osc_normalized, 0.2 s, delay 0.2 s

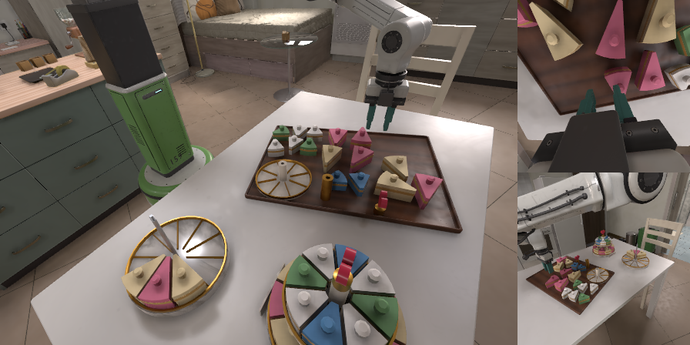R 774 223 96, 0 0 -100, -96 -27 0, 34. Base. Camera 894 -450 484, -50 56 -66, 80 60 -10

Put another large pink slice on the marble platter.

[-0.052, 0.001, -0.006, 0.002, -0.002, 0.005, 0.27, 0.000, 0.000, 0.000]
